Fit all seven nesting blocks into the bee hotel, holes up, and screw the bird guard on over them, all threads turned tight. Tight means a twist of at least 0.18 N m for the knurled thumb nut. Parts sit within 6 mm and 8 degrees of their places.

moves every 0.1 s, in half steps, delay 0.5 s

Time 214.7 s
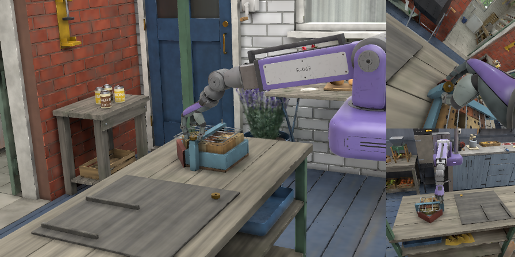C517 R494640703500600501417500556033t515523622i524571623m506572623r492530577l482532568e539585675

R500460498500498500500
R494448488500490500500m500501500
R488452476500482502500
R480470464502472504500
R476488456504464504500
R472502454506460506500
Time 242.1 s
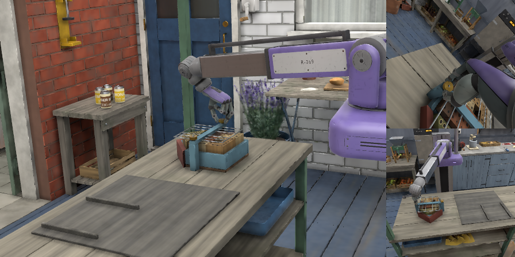C517 R520639751500600500598500478018t515529622i524563623m506562623r492529564l483531556e509586735

R502496498500420500500t500496500i500503500m500503500
R502498500502400500500t500495500i499506499m500508499r500500504l500501504
R502498500502388500500t500497500r499499506l500500506
R504498498502384500500i499503500m500504500r499501509l500500510
R502498498502384500500l500500505
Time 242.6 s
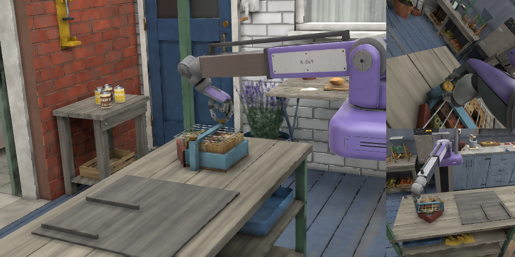C517 R520638751500600499600500499023t515528622i525566623m506565623r492529564l483531556e509585730

R502498498500384502500m500499500l500501507
R502498500500384502500r500501503l500501506
R504498500500384502500r500501503l500500504
R502498498502388502500l500501502
R502498500502390504500r499501501l500501502
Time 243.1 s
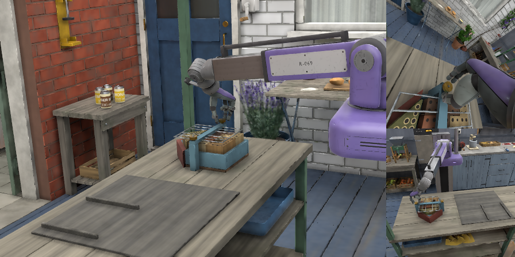C517 R520638751501600500561500579033t515524622i524572623m506573623r492529573l482531565e523584710

R502498500500390504500
R502496502500390504500
R502496502500390502500
R502496502500386504500
R500498502498386504500
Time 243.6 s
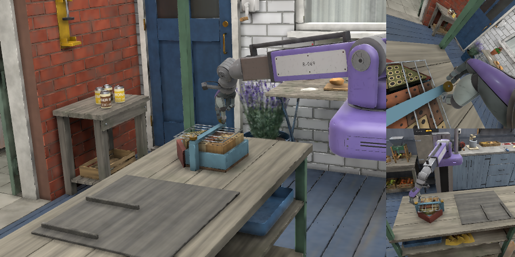C517 R520638751502600500477501597033t515524622i523571623m506572623r492531578l482532570e543584706

R500498500498384504500
R500498500498382502500
R500498500498384500500
R500498500496384500500
R500498500496384500500
